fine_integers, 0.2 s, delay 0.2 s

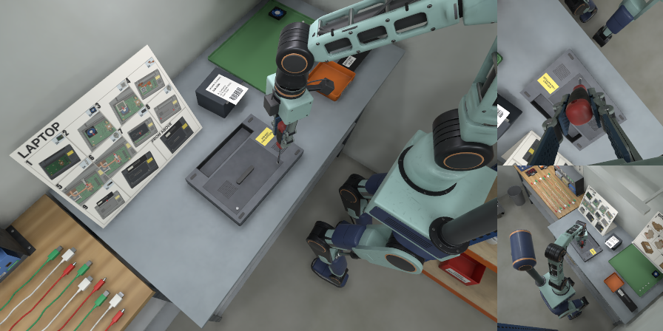R 373 178 194, 0 -1 -100, -89 45 0, 31. Base. Camera 179 574 884, 27 -36 -89, -79 -61 0
37307,17834,19409,16420,-26697,41,3131,0,0,0

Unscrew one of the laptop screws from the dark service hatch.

37129,17890,19058,24959,-19025,-31,48,-4,21,0
